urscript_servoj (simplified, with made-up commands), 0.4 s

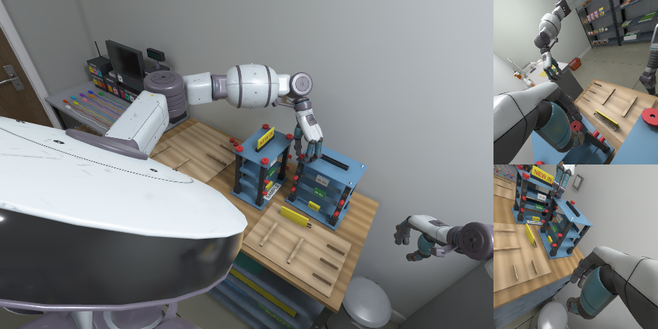R joints 119 58 -111 101 99 -40 -10, 732 -244 197, 1 0 -100, 67 74 1, 31, tips 22 32 153, 33 84 154, 9 83 154. L joints 112 43 -94 76 128 -76 -72, 763 189 267, -1 0 -100, 19 98 0, 21, tips 21 -35 153, 33 -76 155, 9 -79 155. Torso joints 514. Base. Camera 68 -180 890, 54 51 -67, 72 -69 5
right: servoj([2.0727, 1.0205, -1.9395, 1.7648, 1.7297, -0.7006, -0.1677])
right: rq_move(189)
right: set_thumb([0.022, 0.032, 0.153])
right: set_index([0.033, 0.084, 0.154])
right: set_middle([0.009, 0.083, 0.154])
left: servoj([1.9469, 0.7510, -1.6423, 1.3348, 2.2359, -1.3249, -1.2586])
left: rq_move(209)
left: set_thumb([0.021, -0.035, 0.153])
left: set_index([0.033, -0.076, 0.155])
left: set_middle([0.009, -0.079, 0.155])
set_torso([0.514])
set_base([0.000, 0.000, 0.0000])

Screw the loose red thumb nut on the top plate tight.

right: servoj([2.0730, 1.0204, -1.9398, 1.7656, 1.7288, -0.7005, -0.1665])
right: set_index([0.033, 0.083, 0.154])
left: servoj([1.9531, 0.7665, -1.6421, 1.3583, 2.2243, -1.2911, -1.2012])
left: rq_move(192)
left: set_thumb([0.021, -0.030, 0.153])
left: set_index([0.034, -0.082, 0.155])
left: set_middle([0.009, -0.084, 0.155])
set_base([0.000, 0.000, 0.0003])
